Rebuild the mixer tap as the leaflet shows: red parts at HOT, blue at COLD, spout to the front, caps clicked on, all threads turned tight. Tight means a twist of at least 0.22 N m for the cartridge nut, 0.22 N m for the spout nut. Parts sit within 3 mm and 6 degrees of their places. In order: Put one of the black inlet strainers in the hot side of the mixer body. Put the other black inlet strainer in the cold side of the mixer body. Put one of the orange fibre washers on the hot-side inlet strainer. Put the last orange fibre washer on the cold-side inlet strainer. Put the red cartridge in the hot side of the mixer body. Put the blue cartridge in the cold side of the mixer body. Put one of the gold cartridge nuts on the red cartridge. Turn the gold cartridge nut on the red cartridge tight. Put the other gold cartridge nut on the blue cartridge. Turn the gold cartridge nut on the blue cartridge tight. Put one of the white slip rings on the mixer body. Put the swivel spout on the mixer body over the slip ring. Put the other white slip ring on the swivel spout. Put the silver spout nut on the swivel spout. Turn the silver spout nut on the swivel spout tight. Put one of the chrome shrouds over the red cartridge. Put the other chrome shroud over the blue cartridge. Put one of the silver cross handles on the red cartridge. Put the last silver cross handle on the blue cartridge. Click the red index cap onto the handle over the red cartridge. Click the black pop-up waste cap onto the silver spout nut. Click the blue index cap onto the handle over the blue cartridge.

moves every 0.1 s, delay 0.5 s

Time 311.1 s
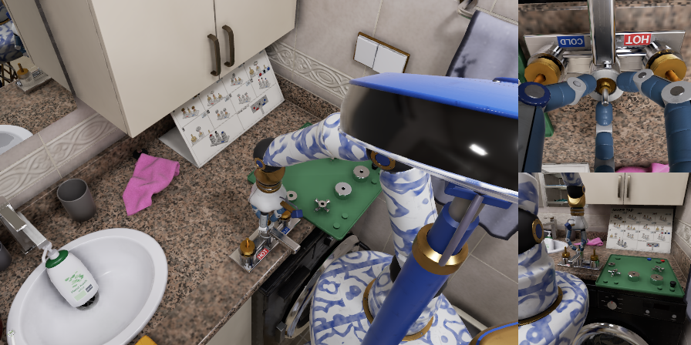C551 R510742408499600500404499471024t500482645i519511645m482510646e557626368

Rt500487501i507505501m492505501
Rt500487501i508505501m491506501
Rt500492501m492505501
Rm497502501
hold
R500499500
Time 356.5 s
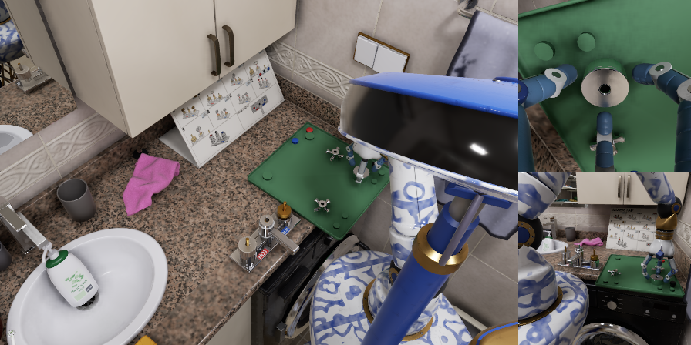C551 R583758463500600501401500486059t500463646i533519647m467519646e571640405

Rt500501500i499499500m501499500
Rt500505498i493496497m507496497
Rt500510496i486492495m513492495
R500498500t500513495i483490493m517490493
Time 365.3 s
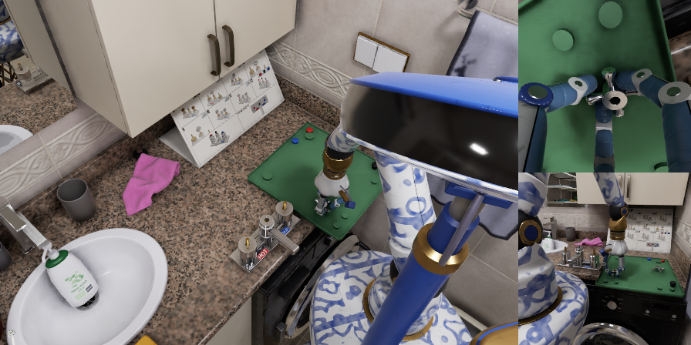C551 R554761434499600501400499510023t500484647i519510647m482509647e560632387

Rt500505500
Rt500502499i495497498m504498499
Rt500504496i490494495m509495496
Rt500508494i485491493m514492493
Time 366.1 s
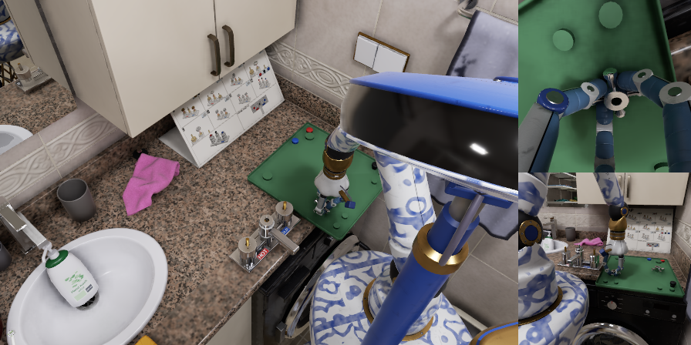C551 R554761434499600501400499510016t500494647i519511647m483510647e560632387

R500498500
R500495500
R499489499
R496483497
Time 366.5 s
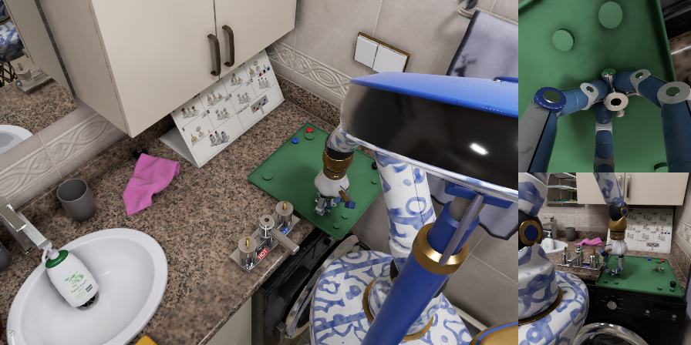C551 R554761434499600501400499510013t500494645i518509646m483508646e560632387

R491476493500499500500
R484470488500498501500
R475465481500497501500t500505497m514495493
R468462476499497501500
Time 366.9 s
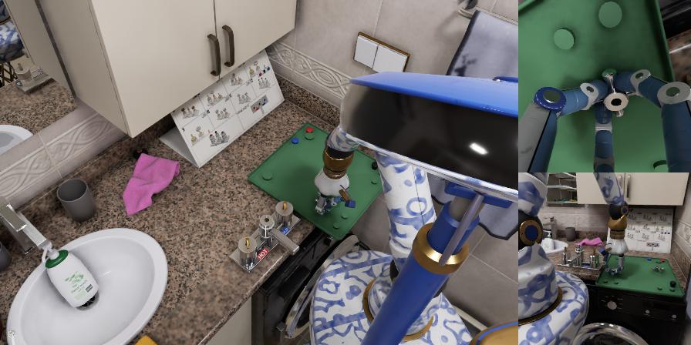C551 R554759434499600501400499510013t500494645i518509646m483508646e560631386

R463463473499497501500
R460465471499497502500
R457473467499497502500
R453482464499497502500
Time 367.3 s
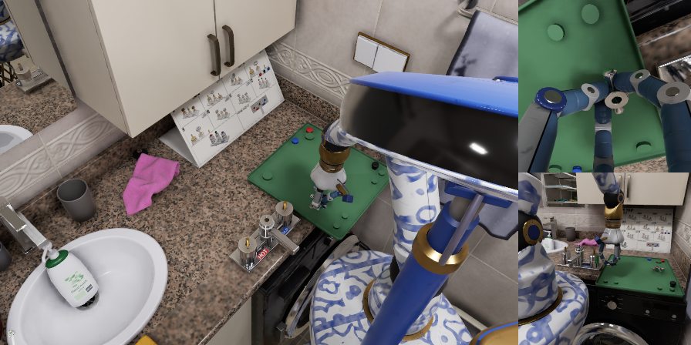C551 R548748430498600501400498508012t500495644i517509646m483508646e564627378

R452490465500497501500
R455496467500497502500
R460500470499497502500m515496493
R466503474499497502500
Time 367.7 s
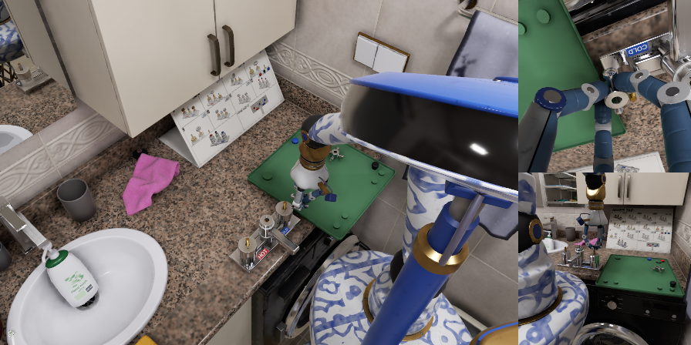C551 R532733418497600501400496503012t500495644i518509646m483508646e571622365

R473507480499497502500
R480509485499497502500t500505498i485495493
R488508491500498502500
R493505495500498502500
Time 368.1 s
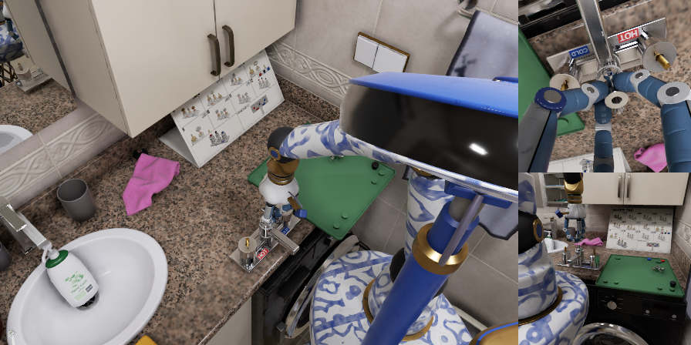C551 R513729403495600501400495499012t500495644i518509646m483508646e570622361

R498503497
hold
R500500500
Rt500504498
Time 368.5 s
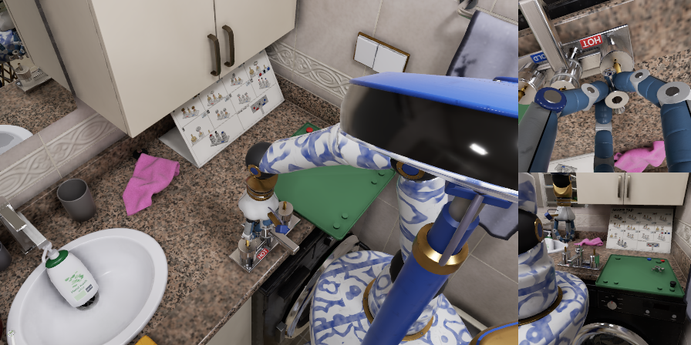C551 R502732395493600500400493495012t500495645i518509646m484508646e564623361

hold
R500504500500500502500
R501508501500500504500i485496493
R502514501500500504500
R502517500499500503500m515496493
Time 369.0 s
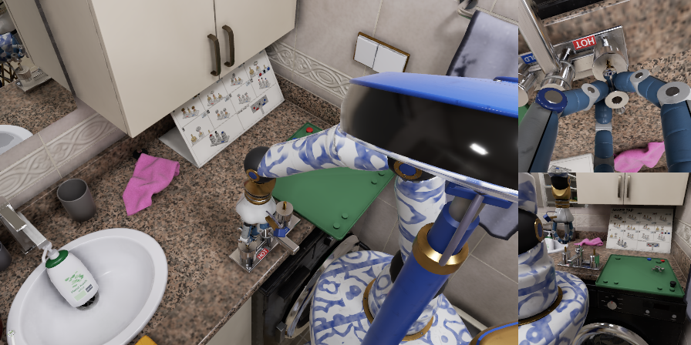C551 R501734394492600500401492493012t500495645i518509646m484508646e563624361

R501516500
R500513500
R500509500
R500505500
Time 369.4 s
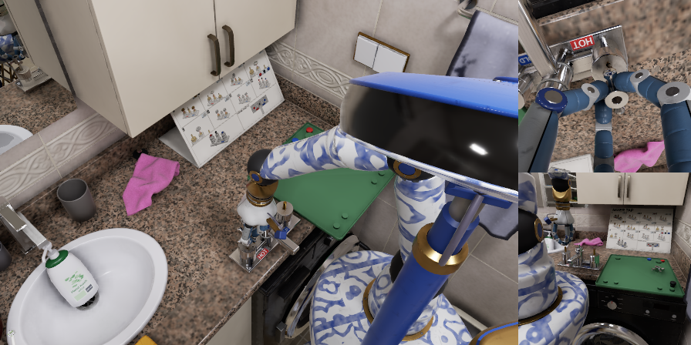C551 R501736395489599500401489493012t500495645i518509646m484508646e563624362

hold
Rt500503498
R500500500
Rm516496492
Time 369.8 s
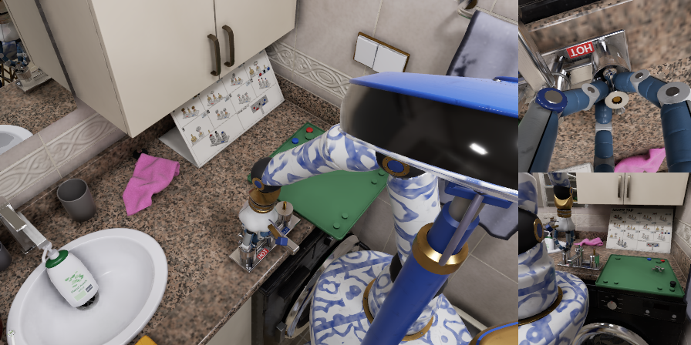C551 R501743394487599499401487493012t500495645i518509646m484508646e559625364

hold
Ri484495493
Rt500502500i492498497m508498497
R500499500t500501500i499500500m500500501
R500498500t500499500i501500500m499501500
Rt500498500i501501500m499501500
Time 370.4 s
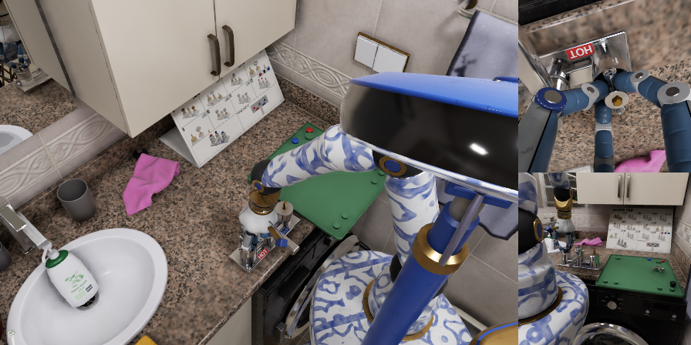C551 R501744395487599499401487493012t500495645i518509646m484508645e558625364

Rt500497499i502501499m499501499
Rt500497499i502502499m498501499
R500498500t500486501i507505500m493505500
R501494500t500482502i508505501m491506501
R501486501t500488502i503503501m496504501
R502477503t500491500i503503500m496503500
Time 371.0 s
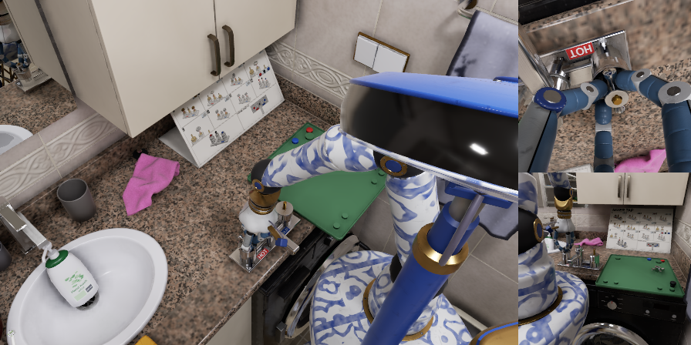C551 R501744395487599499401487493016t500494645i519510647m482509646e559625364

R506474507500499499500t500496500i501501500m499501500
R510477513501498499500i499500500m500501500
R515483522501498499500i498498500m502499500
R522489530500497498500i497498500m503499500
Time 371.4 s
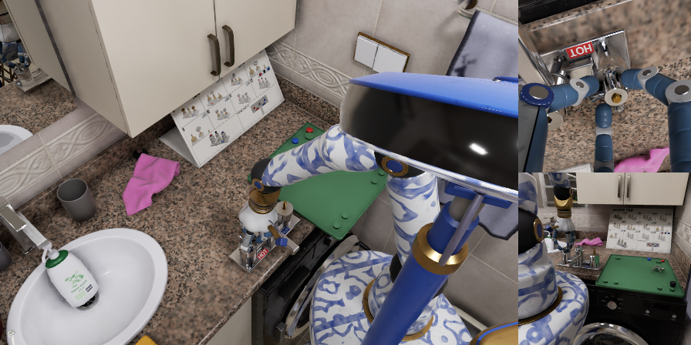C551 R501742394487599499401487493033t500481646i525514646m476513646e559625364

R529495539500497498500
R533501546501497498500
R537506550501497498500e493504514
R538510551501497498500
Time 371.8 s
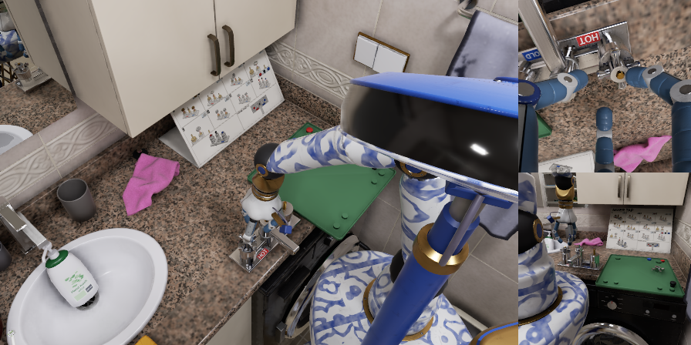C551 R504732398487599500401487492043t500473646i527516647m474515646e566623361

R537512551501497498500
R537514551501497497500
R538515552501497497500
R538515551501497498500
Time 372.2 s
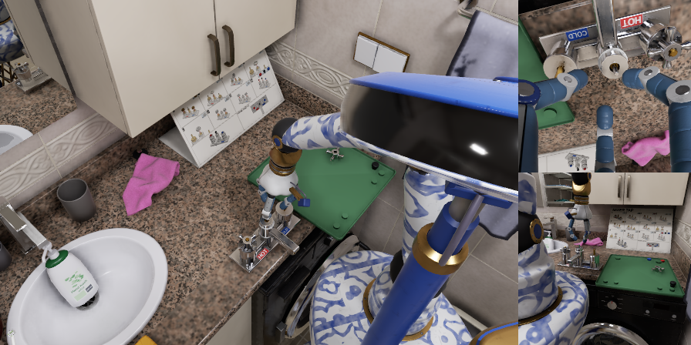C551 R515730414489599500401489488039t500473646i524514647m476514646e568623365

R538515551501498498500
R538515552502498498500
R536515550502497498500
R535514547501497498500e501523536
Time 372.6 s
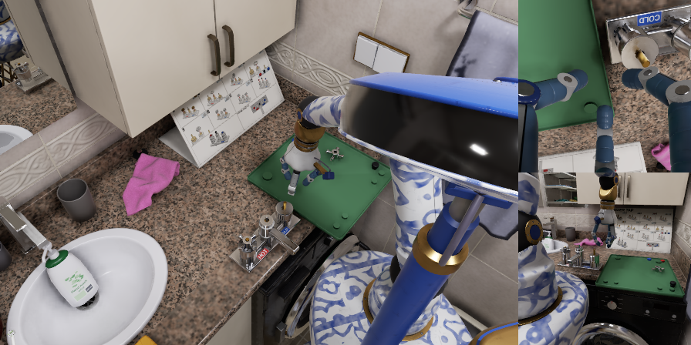C551 R532735435492600499402492483039t500473646i524514647m476514646e564626375

R532513543501497498500e502523533
R526512537501497499500e505521528
R521509531502497499500
R517507525502497498500
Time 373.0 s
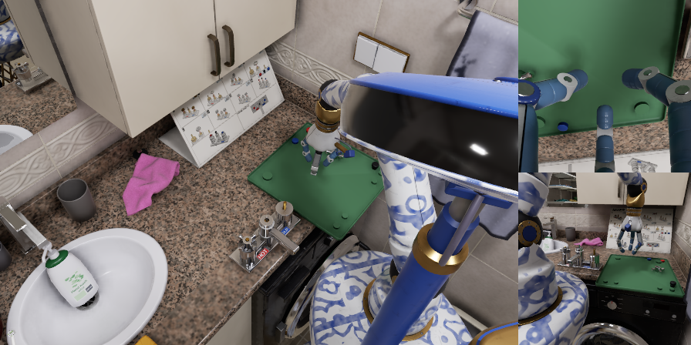C551 R549741458495600499402495479039t500473646i524514647m476514646e562634391

R512505517501497498500
R508504511
R504502506
hold
